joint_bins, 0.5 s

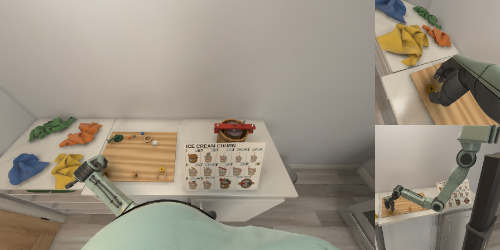R joints -29 17 90 -15 -73 25, 629 268 64, 0 0 -100, 100 8 0, 42, tips 20 25 148, 31 87 150, 8 86 150, -14 48 79. Torso joints 804. Base. Head -25 49. Camera 101 -34 872, 60 -28 -75, -43 -90 0

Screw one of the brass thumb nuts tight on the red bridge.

128 126 114 127 144 133 94 128 128 128 128 128 128 128 128 128 128 128 128 128 128 128 128 128 128
